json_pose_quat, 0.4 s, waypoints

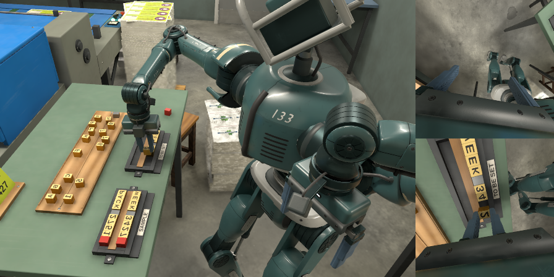R 295 -342 945, -7 5 -100, -83 55 9, 23. L 222 273 1193, 0 0 -100, 0 -100 0, 110. Base. Camera 548 459 1639, -41 -67 -62, -87 50 4
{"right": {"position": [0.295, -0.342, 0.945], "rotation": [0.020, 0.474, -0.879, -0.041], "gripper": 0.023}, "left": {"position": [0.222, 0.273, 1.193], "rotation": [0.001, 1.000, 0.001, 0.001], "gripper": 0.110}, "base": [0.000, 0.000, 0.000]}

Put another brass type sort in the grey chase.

{"right": {"position": [0.291, -0.344, 0.933], "rotation": [0.023, 0.474, -0.879, -0.043], "gripper": 0.013}, "left": {"position": [0.223, 0.273, 1.192]}}
